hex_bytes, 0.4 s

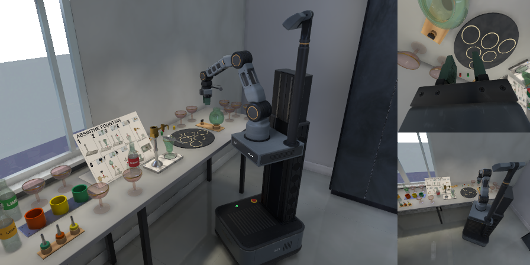R 45 584 1865, 0 100 0, 24 0 -97, 34. Base. Camera 811, -1 40 92, 100 2 0

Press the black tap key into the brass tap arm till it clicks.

8353C8B057E9806287A21800800800
